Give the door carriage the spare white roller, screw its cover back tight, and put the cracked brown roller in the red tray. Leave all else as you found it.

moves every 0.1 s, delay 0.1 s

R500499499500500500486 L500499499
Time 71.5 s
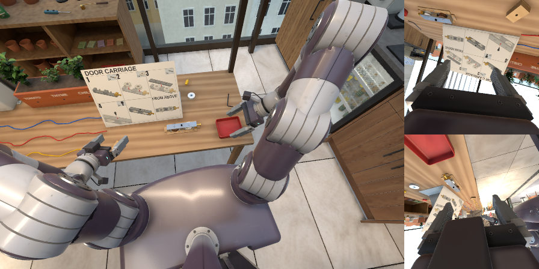C564 R529653333432573492510498400094e560546317 L416651317514550585401511509094e413553264

R501503507502497498500
R503509519506491494500
R504517532510485489500
R506522543514481486500 L500500500
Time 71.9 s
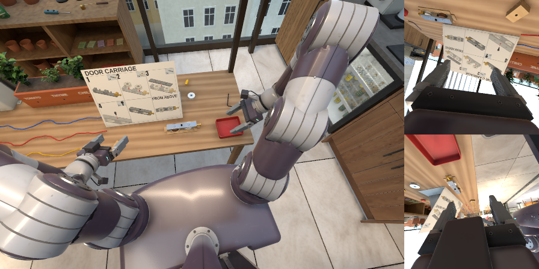C564 R530657341439579490522505402080e557548321 L416651317514550585401511509094e413553264

R507525550516478484500
R508525553517477483500
R508525554517477482500
R508525554517477482500
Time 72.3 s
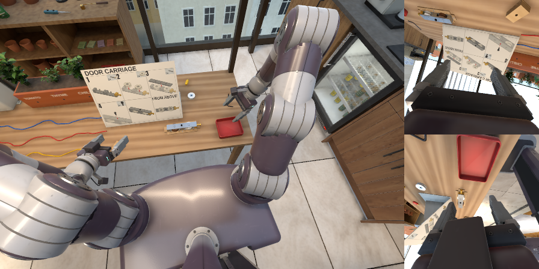C564 R532667359458591492550516415080e552553329 L416651317514550585401511509094e413553264

R508525555518477482500
R508524555518477483500
R508523556518477483500
R508523556518477482500
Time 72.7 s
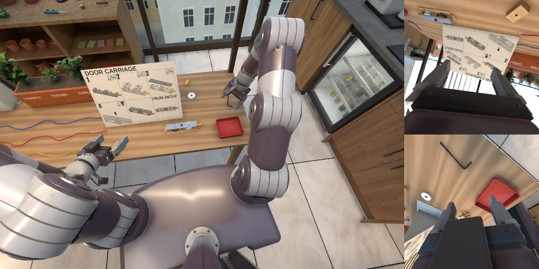C564 R535678382482598505579517442080e545563338 L416651317514550585401511509094e413553264

R508522556518477482500
R507521555517478483500
R505518548515480485500
R504513536512485489500
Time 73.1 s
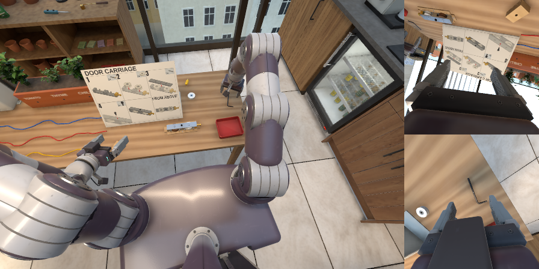C564 R538687405500597524596507474080e539576346 L416651317514550585401511509094e413553264

R503507522508491493500
R502502509505496497500
hold
hold
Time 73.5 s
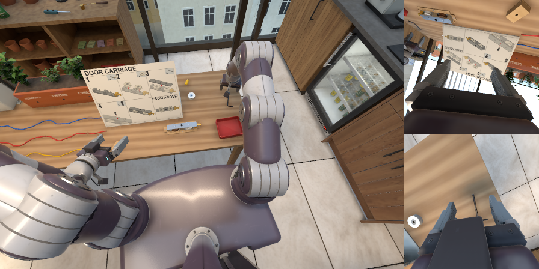C564 R538691413504594534599501486080e538584348 L416651317514550585401511509094e413553264

hold
hold
R501499499
R502499499
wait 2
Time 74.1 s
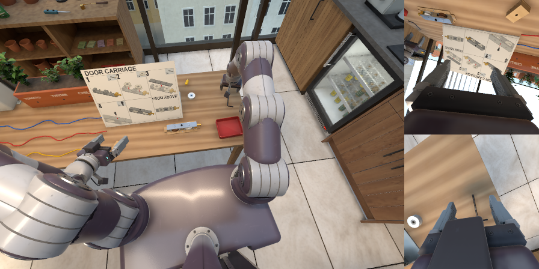C564 R539690413504594534599501486080e538584348 L416651317514550585401511509094e413553264

R500500498500500500460
R500509496500500500460
R501518493500499500460
R501523492500498500479
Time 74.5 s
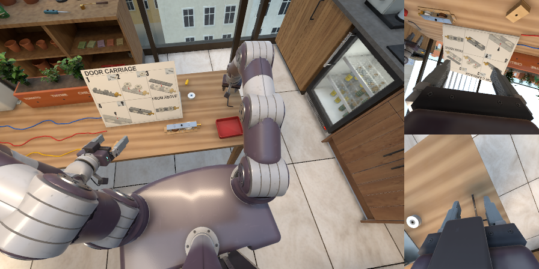C564 R539693413504594534599501486031e538586349 L416651317514550585401511509094e413553264

R501523493
R501517495500499500500
R500512497
R500507499
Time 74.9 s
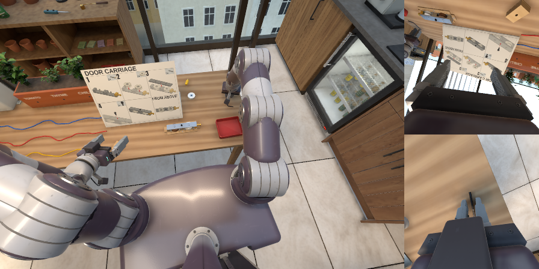C564 R539701410504594534599500488020e538591350 L416651317514550585401511509094e413553264

R500507498
R500504499
hold
hold
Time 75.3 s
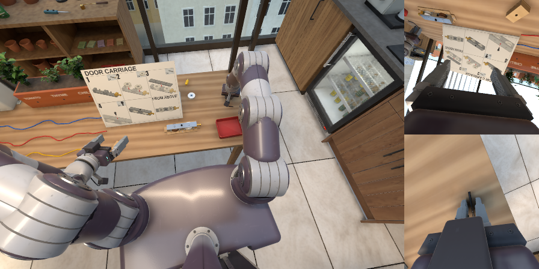C564 R539704410504594534599500488020e538593350 L416651317514550585401511509094e413553264

hold
R501500499
R501501499
R500502499
R500499499
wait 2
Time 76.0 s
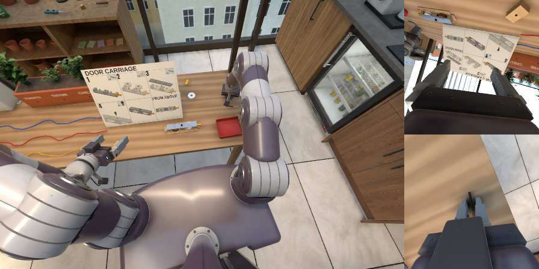C564 R539704411504594534599500488020e538593351 L416651317514550585401511509094e413553264

hold
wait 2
R501499499500500500480
hold
hold
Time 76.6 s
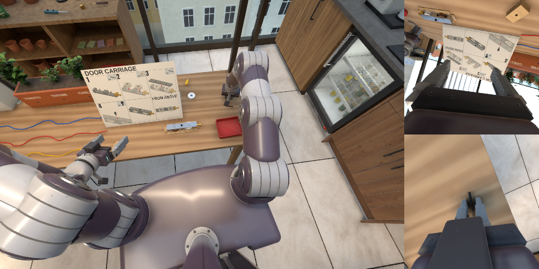C564 R539704410504594534599500488008e538593350 L416651317514550585401511509094e413553264

hold
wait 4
R499499499
hold
hold
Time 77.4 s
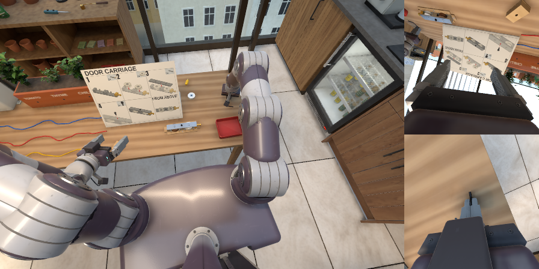C564 R539704410504594534599500488004e538593350 L416651317514550585401511509094e413553264

hold
R500491499 L513499503501507505460
R500481498 L526500508503514511460
R498470495499501501500 L540500513504521516460
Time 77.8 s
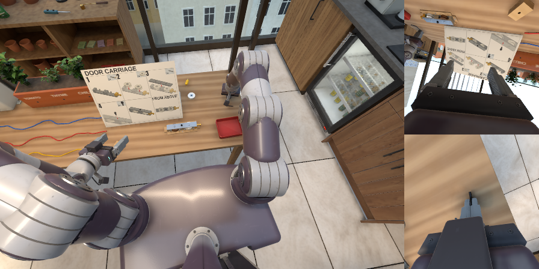C564 R539701410504594534599500488004e538590350 L421651319518550585402504519054e415553266

R494466489496504503500 L549500515505527520480
R485471475491510508500 L554500516505530522500
R477479462486515512500 L554500516505530522500
R471483454483518515500 L555501516505531522500e533495518
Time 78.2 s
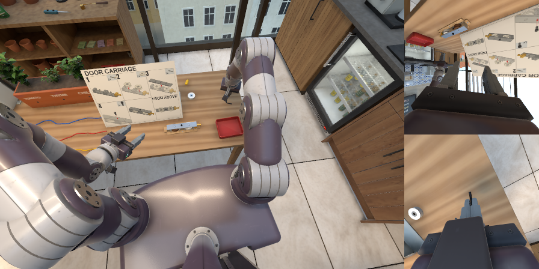C564 R535690403500597526597506478004e537580347 L439652325533552578416478550054e423553272

R468484451482519516500e499488496 L554501516506531522500e531494518
R467484451482519517500e498482490 L553501516506531522500
R467484451481519517500 L554502515506531522500
R468483451481519517500 L554501515506531523500
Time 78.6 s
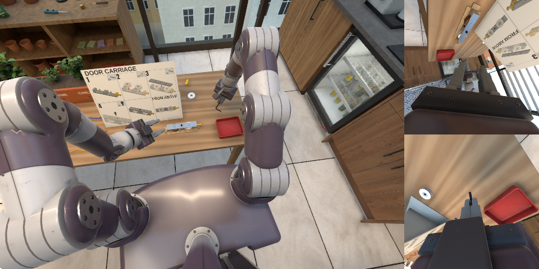C564 R522684383483598504585517450004e535571342 L461653332547561564457452576034e437551279

R468483451481519517500 L552501514505531523500
R468483453482519517500 L550501515505530522500
R469483456483518516500 L547501514505528520500
R475486464486515514500 L539500512505523516500
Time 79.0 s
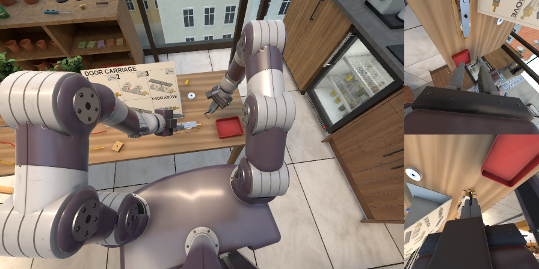C564 R510677364461591488563517425004e535564338 L482654340550573548509441580034e450550282

R482490474490511510500 L527500509504517512500
R490494485494506506500 L515499505502509507500
L505499501501503502500
hold
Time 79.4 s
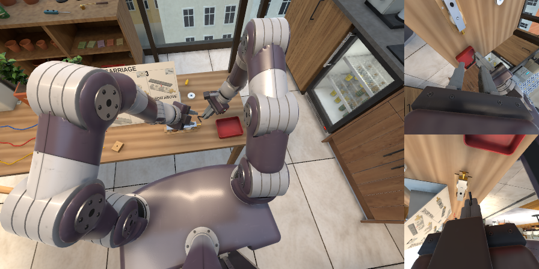C564 R503674355449584483551514415004e535562336 L492655343547579540534442574034e457549285

hold
hold
hold
L499498498
L499498497
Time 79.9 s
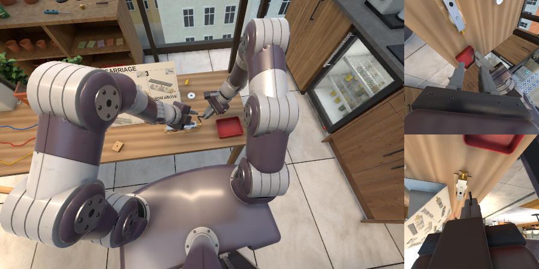C564 R503674355449584482551513415004e536562336 L492655343547578541534441574034e457550285

hold
hold
hold
L503503501506510505488
L507507504512520511500
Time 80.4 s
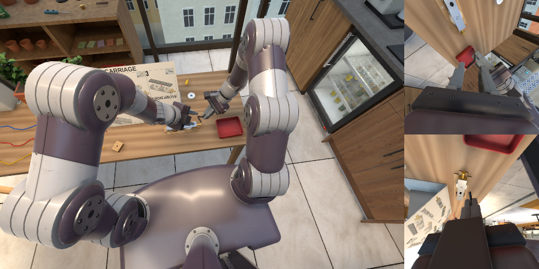C564 R503674355449584482551513415004e536562336 L492655342547578541534441574034e457549285

L510513507516527515500
L512516508518529516500
L513518509513520511500
L512517508
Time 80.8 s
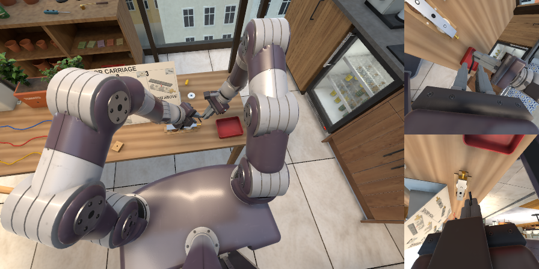C564 R503674355449584483551513415004e536562336 L496660346547579540566439544022e459555287

L507511505
L502504501500500500500
hold
hold
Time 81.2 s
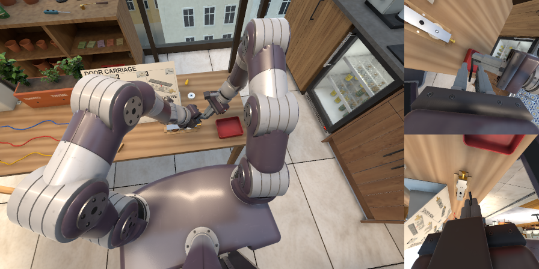C564 R503674355449584482551513415004e536562336 L499665348546579540571440536022e462560290

L499499498500500500478
hold
R499499499
hold
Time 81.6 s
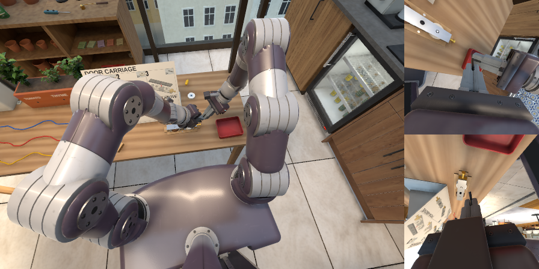C564 R503674355449584482551513415004e536562336 L499665348546579540571440536004e462560290

hold
hold
R500499499500501500517
hold
hold
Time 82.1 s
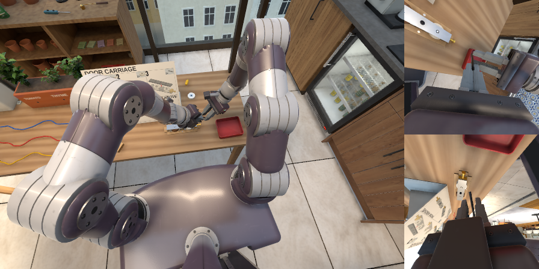C564 R503674355449584483551513415021e536562336 L499665348546579540571440536004e462560290

hold
R501495499
R505489500
R509484502501499499500
R513480503501498499500
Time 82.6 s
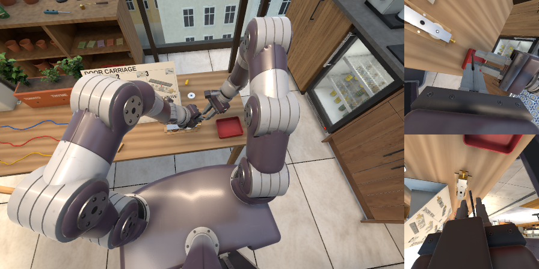C564 R505672355448584483550513415021e537561335 L499665348546579540571440536004e462560290

R513483504503493496500
R510494505506486491500
R507504507510481487500
R506508508511478485500
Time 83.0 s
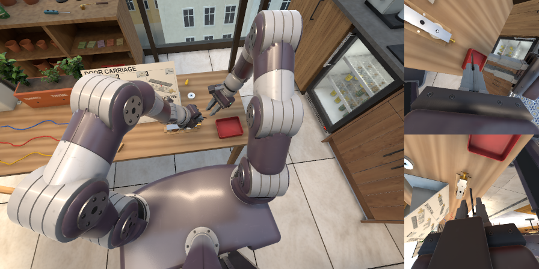C564 R509666358455588482560514421021e537556332 L499665348546579540571440536004e461560290

R506508508512477485500
R506508509512476486500
R506508509512475486500 L498499500502499500500
R506509510512475486500 L495500502504498500500
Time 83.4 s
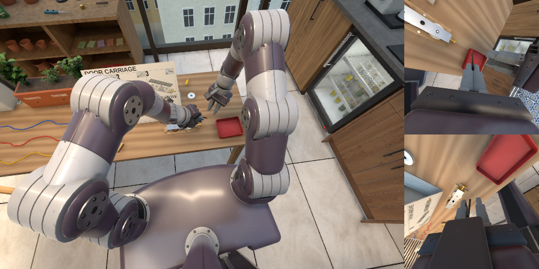C564 R513670362479597487584511447021e531556331 L499665348546579540571440536004e462560290

R505510511513474488500 L488502504503498507500
R504510512513472492500 L480505506500498519500
R504511514514471495500 L475507507498497528500
R505512515514471497500 L473508507496497532500
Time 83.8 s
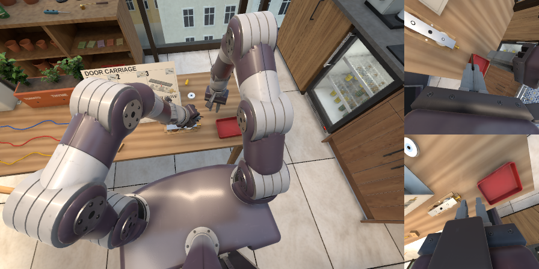C564 R515675368497600502599503489021e526558331 L493667351532585543580452537004e464559290

R505512515514470498500 L473507507494496533500
R504512516514469497500 L473506507493495533500
R504511515514472496500 L476505504490495525500
R503510512513475495500e502508510 L481504501486495512500e508504511
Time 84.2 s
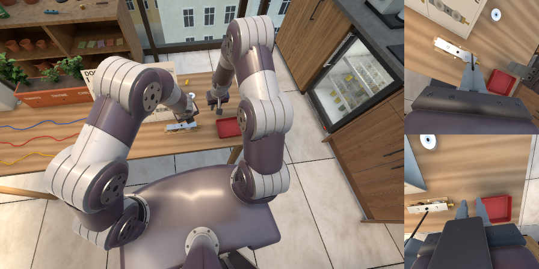C564 R516680374495598518596499527021e526560333 L483669354494593536590489543004e471557298

R502507509511479495500 L485504499482494500500
R501505507508484496500 L488504499481494492500
R501503505505490497500 L492504499483495488500
R501502501 L495502499487497487500
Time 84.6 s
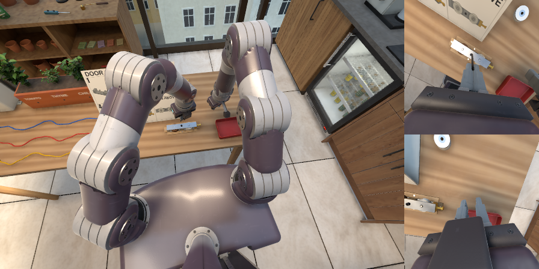C564 R517684379493595531583488554021e526564336 L477672354486598513586506550004e470561306

L497501499492498490500
R500499498501500500500
hold
hold
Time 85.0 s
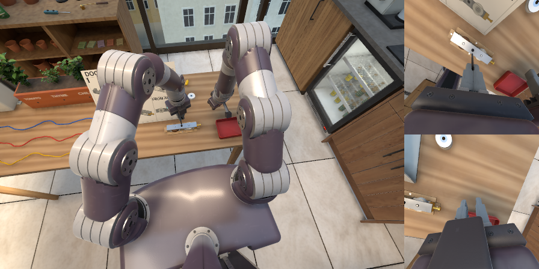C564 R518684379493594533581486557021e527565336 L475673354500600500585501553004e465563309

hold
L498503500501513500500
L496508500501525500500
L495509500501528500500
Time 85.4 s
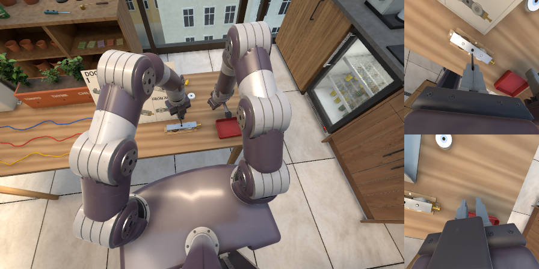C564 R518684379493594533581486557021e527565336 L475674354499600500591500542004e464564310

L495508500501524500500
L497506499501514500500
L498505498501506500500
L499503499
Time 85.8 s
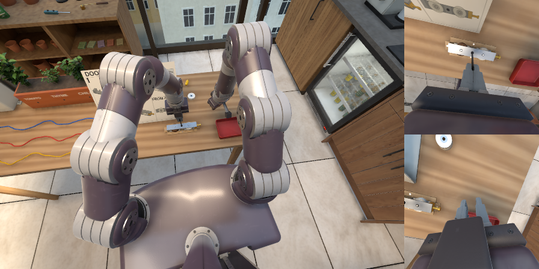C564 R518684379493594533581486557021e527565336 L474677354500600501599500516004e464566311

hold
L500499499
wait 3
L500500499
L500502499
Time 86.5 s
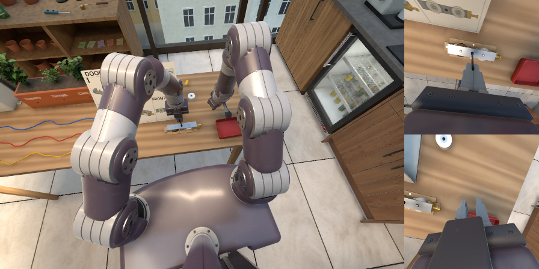C564 R518684379493594533581486557021e527565336 L474678355500600502599500514004e464566311

L500502499
L499502499
L499502499
hold
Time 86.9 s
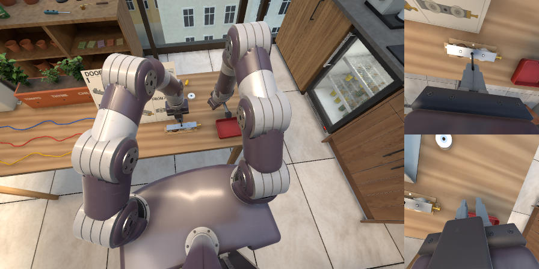C564 R518684379493594533581486557021e527565336 L474679355500600502599500514004e464567312

hold
hold
L500499498500493500500
L501499499500485500500
L502500499500477500500
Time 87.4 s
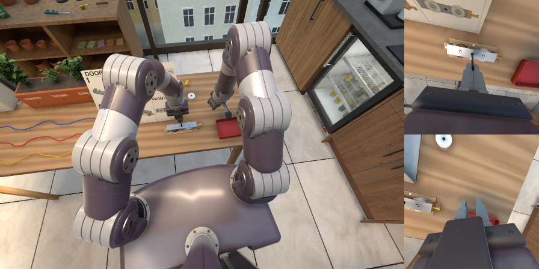C564 R518684379493594533581486557021e527565336 L474680355500600502598500518004e464567312

L503499500500469500500
L504500501500456500500
L504499502500446499500
L504499503500441499500
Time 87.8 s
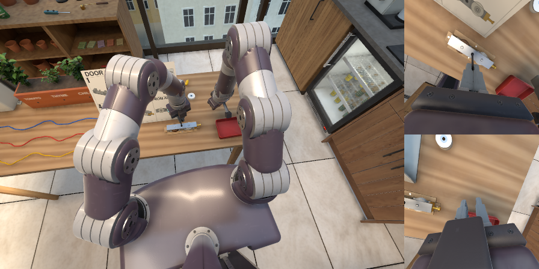C564 R518684379493594533581486557021e527565336 L475680355498600501580501559004e465568312

L503499504500440499500
L502499505500441500500
L500499505500441499500
L499499505501440499500
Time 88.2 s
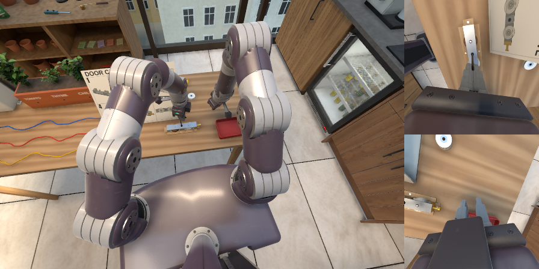C564 R518684379493594533581486557021e527565336 L476680357498600499508501600004e466570313

L497499505501440500500
L496499504500441500500
L495499504500440500500
L494499502501440500500
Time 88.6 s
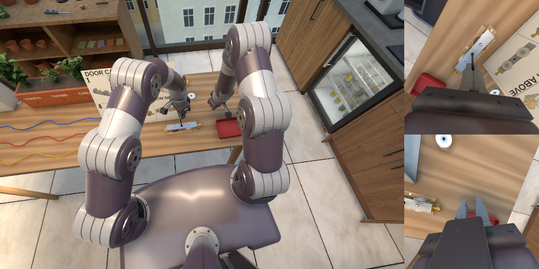C564 R518684379493594533581486557021e527565336 L475680360499600498429500571004e465572314

L493499501501440500500
L493499500501440500500
L493499499500440500500
R500499499 L493499497500440500500
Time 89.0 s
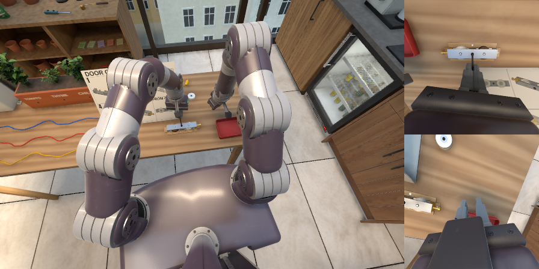C564 R518684379493594533581486557021e527565336 L473680361501600498402500481004e462572315

L494499496500441500500
L495499494500441500500
L496499494500440500500
L497499493500440500500
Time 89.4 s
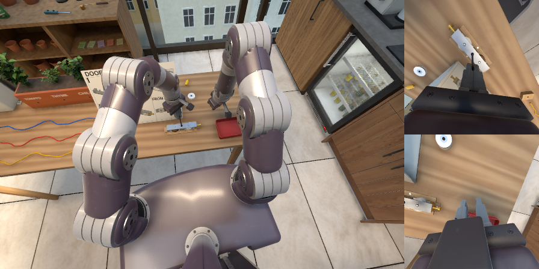C564 R518684379493594533581486557021e527565336 L471680359502600499442501419004e461570314

L499499493499441500500
L500499492499440500500
L501499492499440500500
L503499493500440500500
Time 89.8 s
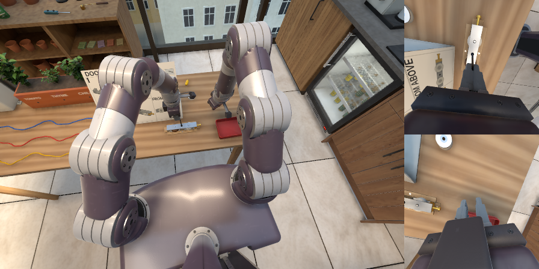C564 R518684379493594533581486557021e527565336 L470680357502600501524500403004e461569313

L504499494500444500500
L503499496500465500500
L501499498500486499500
hold
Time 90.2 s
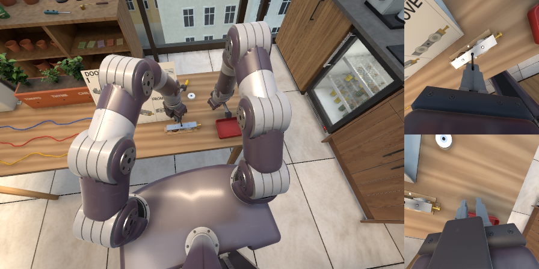C564 R518684379493594533581486557021e527565336 L471680355500600502583501444004e462567312

L499499499500500500500
hold
hold
R494499496498510504500 L499494499
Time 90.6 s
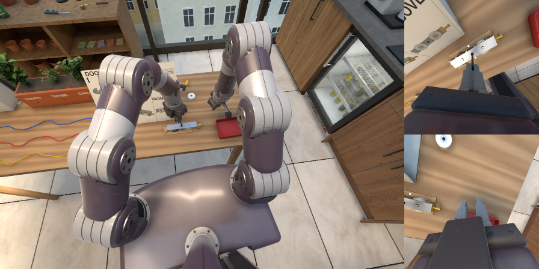C564 R518684379493594533581486557021e527565336 L472679355501600501584500446004e462568311

R488499493495522508500 L499487499
R482499490493533511500 L499478498
R478500488491540513500 L497474498
R476500487490543513500 L484480497502502500500
